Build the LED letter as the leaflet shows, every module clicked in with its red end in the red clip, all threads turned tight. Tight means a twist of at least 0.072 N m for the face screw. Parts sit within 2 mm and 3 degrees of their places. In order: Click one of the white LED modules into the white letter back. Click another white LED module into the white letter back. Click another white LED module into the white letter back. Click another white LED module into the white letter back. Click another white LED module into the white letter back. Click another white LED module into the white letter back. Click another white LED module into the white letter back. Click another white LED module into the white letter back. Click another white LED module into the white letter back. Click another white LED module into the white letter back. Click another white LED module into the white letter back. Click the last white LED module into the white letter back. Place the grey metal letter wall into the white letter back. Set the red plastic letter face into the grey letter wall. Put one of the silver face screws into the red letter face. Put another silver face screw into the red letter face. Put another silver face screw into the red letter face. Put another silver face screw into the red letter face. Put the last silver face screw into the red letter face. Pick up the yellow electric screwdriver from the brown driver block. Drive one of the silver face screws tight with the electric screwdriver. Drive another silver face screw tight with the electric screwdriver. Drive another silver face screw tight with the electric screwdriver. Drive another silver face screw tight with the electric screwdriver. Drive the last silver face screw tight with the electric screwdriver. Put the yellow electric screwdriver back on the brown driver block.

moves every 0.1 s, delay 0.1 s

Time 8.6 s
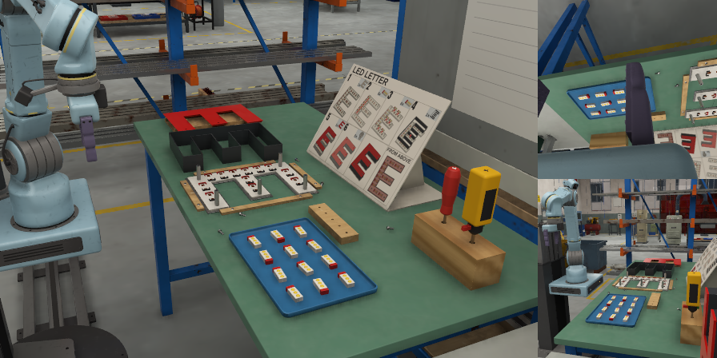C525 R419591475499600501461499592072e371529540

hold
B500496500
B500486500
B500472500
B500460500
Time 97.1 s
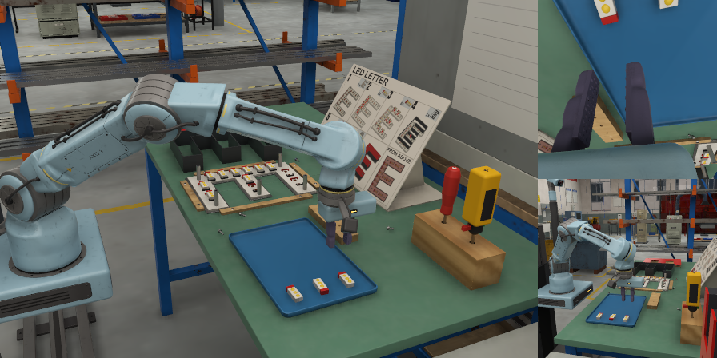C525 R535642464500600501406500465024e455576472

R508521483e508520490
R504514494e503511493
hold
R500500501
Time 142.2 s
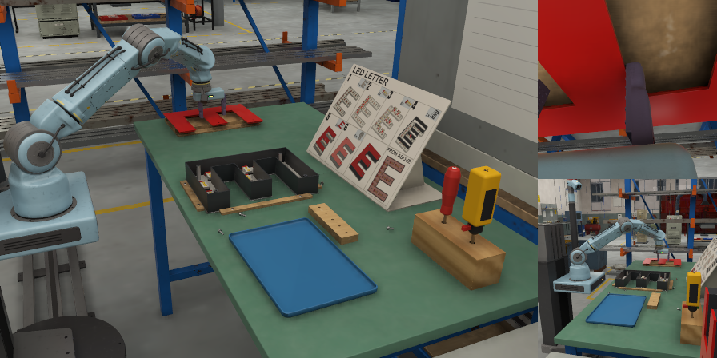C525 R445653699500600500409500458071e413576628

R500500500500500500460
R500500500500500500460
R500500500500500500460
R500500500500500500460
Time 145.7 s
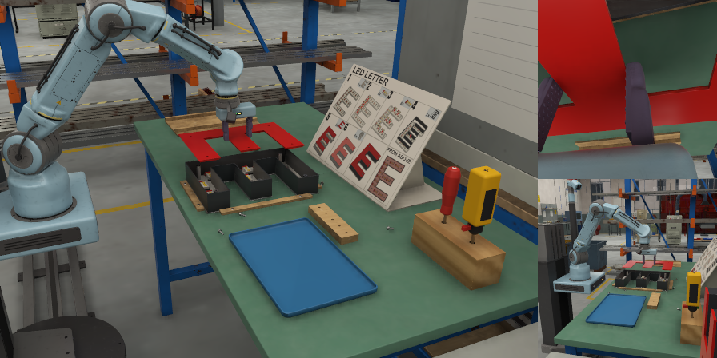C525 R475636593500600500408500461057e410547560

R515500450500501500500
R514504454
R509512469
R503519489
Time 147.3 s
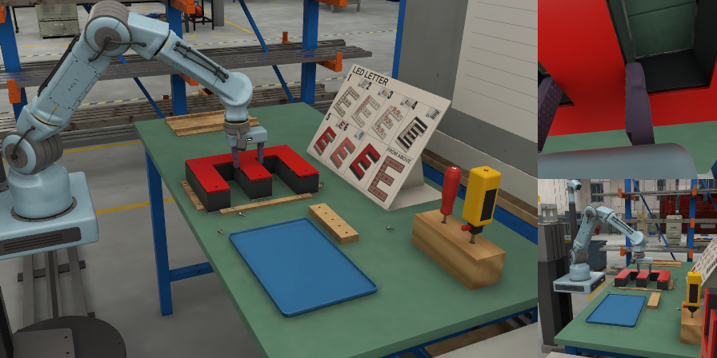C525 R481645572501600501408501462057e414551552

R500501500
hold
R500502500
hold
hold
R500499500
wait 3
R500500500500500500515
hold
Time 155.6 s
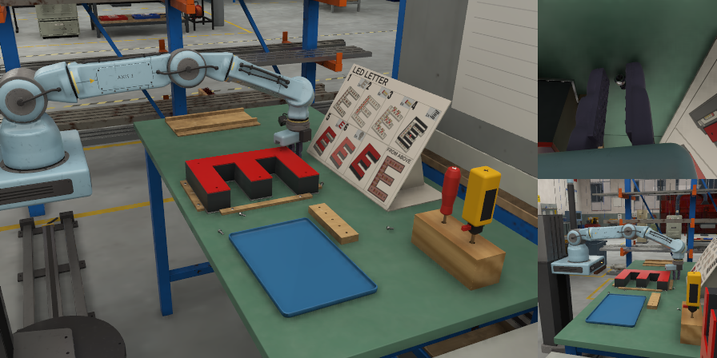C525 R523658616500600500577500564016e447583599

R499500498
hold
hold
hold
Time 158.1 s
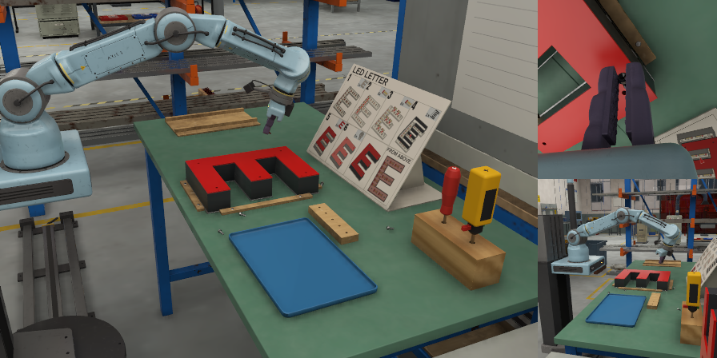C525 R494632601454588492484500599007e443557589

R465499478493461518500
R466499478490462517500e490487516
R466499477488461516500e487483518
R467498477486460514500
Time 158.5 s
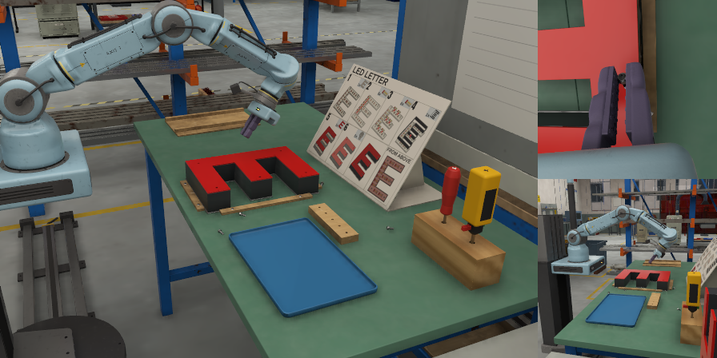C525 R481631593447574458438501579007e438551595

R470498478484461511500
R471498479482462509500
R471498479481461507500
R472497480481461504500
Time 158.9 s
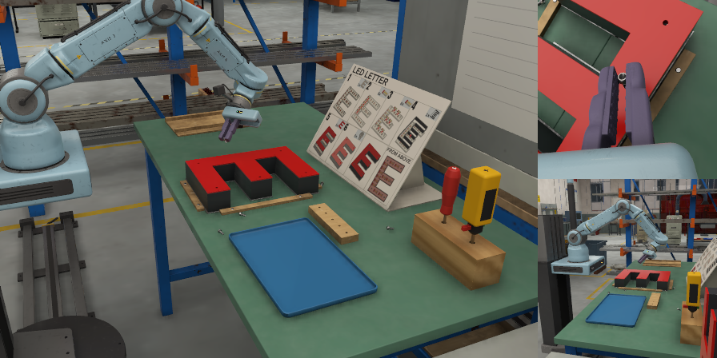C525 R467630583473552419405501532007e428541606

R473498481481461501500e476485525
R474504483481462499500e481496527
R478511487484467497500
R485519492489477498500
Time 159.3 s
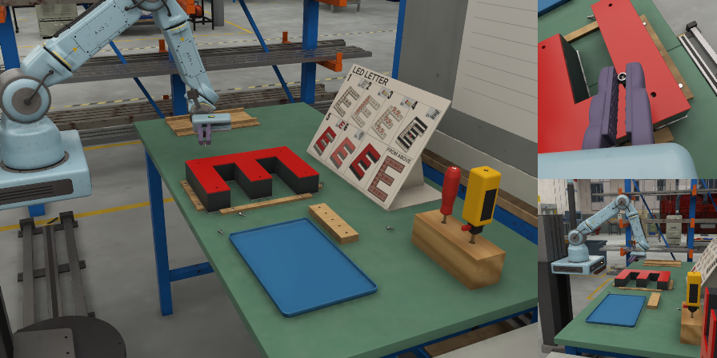C525 R456630575523527407403501476007e420539617

R493521496495489499500
R498514498
R498505500
R499501501500500500500
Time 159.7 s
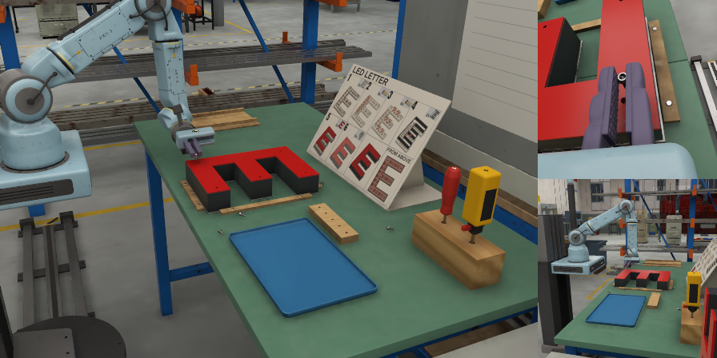C525 R453637573538520410408500461007e421545622

hold
hold
hold
R503502503
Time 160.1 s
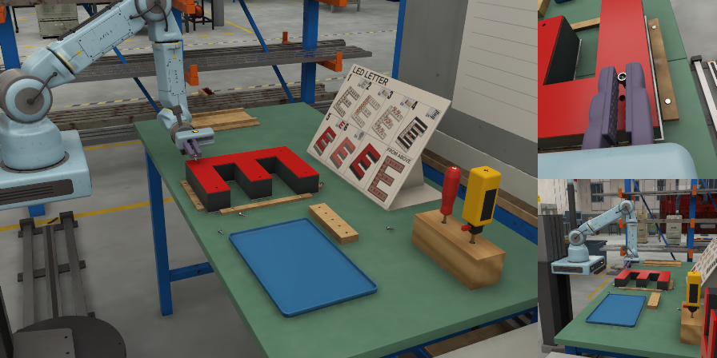C525 R453637573538520410408500461007e421545622

R505505505
R504505504
R501504502
R500504500
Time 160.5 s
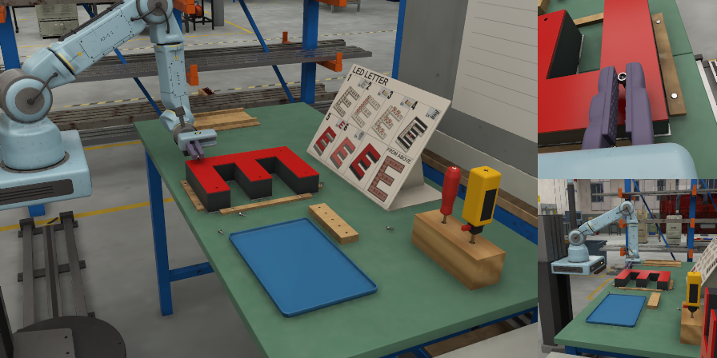C525 R454639575538520410408500461007e422547623

R500504500
R500503500
R500502500
R500502500
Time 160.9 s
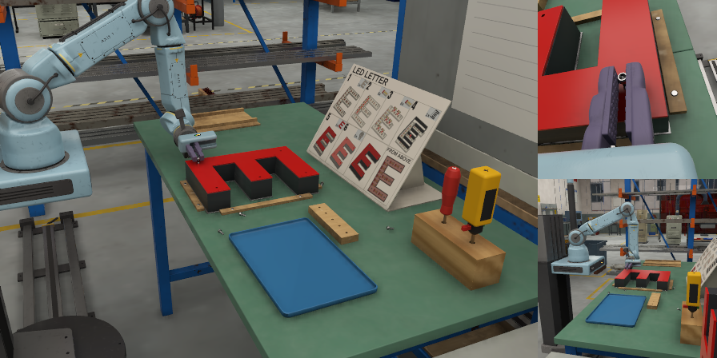C525 R454640575538520410408500461007e423549623

hold
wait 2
R500501500
R500503500
R500504500
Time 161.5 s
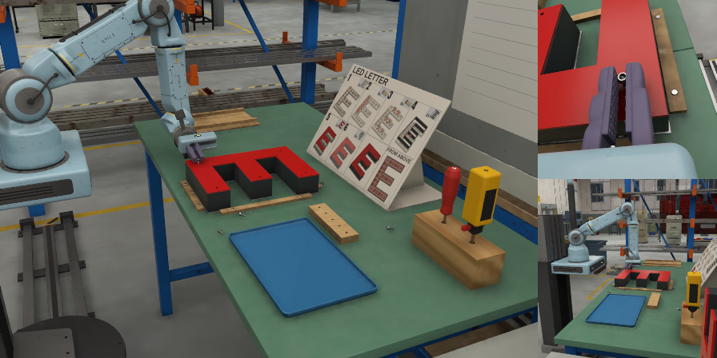C525 R454641575538520410408500461007e423549624

R500502500499500500508
hold
R501500501
hold
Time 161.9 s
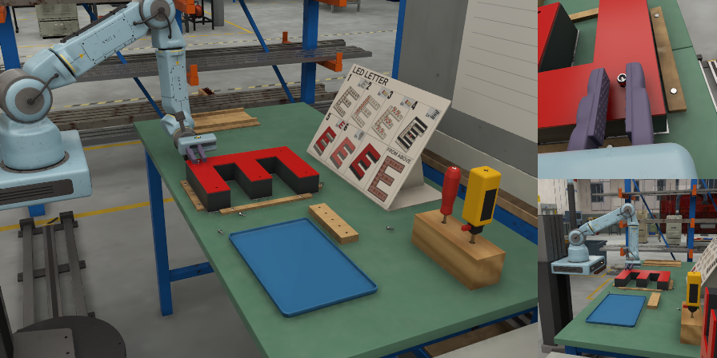C525 R454642575538519409408500462016e423550624

hold
R499500500
R498499500
R498498500
R499497500
R500494499
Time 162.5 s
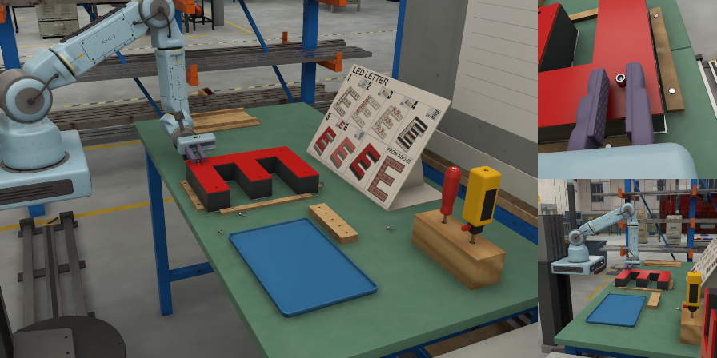C525 R453641575538519410408500461016e423550624

R499492499
R498492499
R497492499
hold
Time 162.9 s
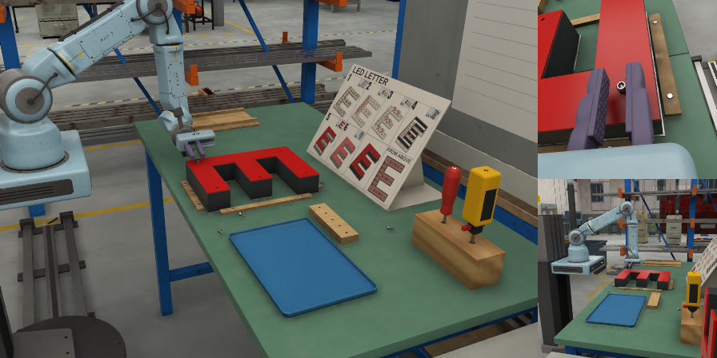C525 R453638574538519410408500461016e421546623

hold
R500500500
hold
hold
hold
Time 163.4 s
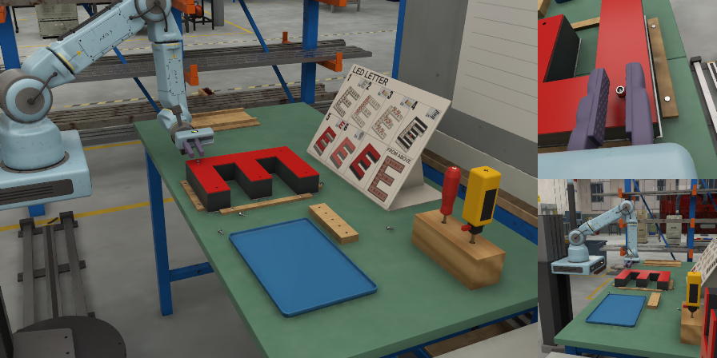C525 R452637574538519410408500461016e421546623

R500492500
R500482500
R500474500
R500471500
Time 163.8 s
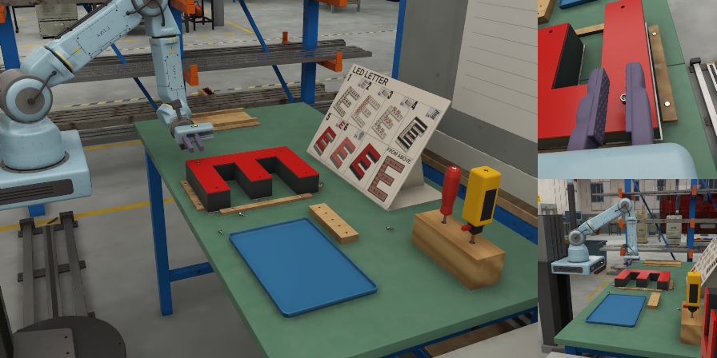C525 R453630574538519410408500461016e417540622

R500474500
R499482500
R500491500
hold
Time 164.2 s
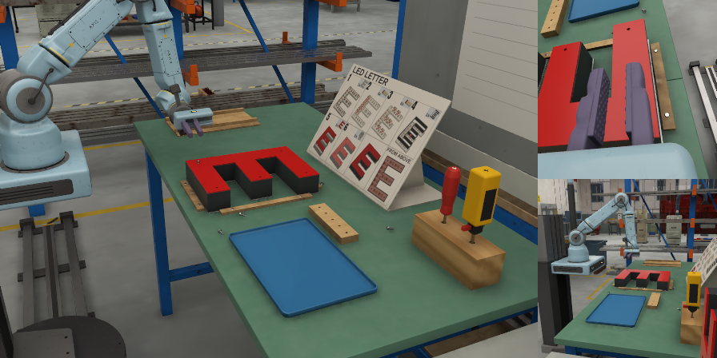C525 R452622574538519410408500461016e413532619

hold
hold
B500497500
B500489500
B500477500
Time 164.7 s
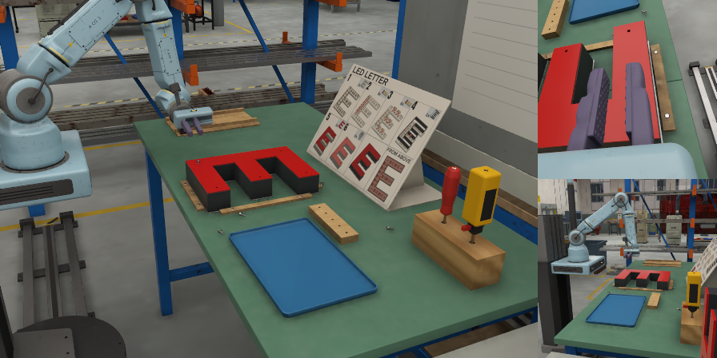C525 R453622574538519409408500461016e413532618

B500465500
B500455500
B500447500
B500442500
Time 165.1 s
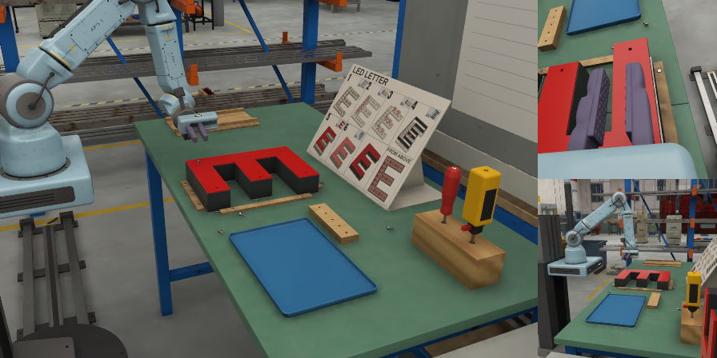C525 R459622559538519409408500461016e421532601

B500438500
B500437500
B500439500
B500444499
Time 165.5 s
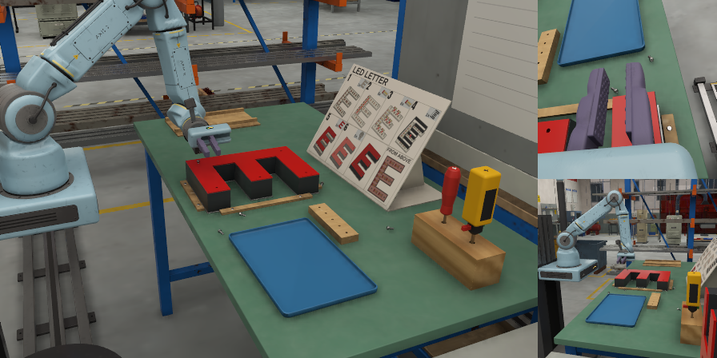C525 R470622534538519409408500461016e431532576

B500450499
B500458500
B500467500
B500480500
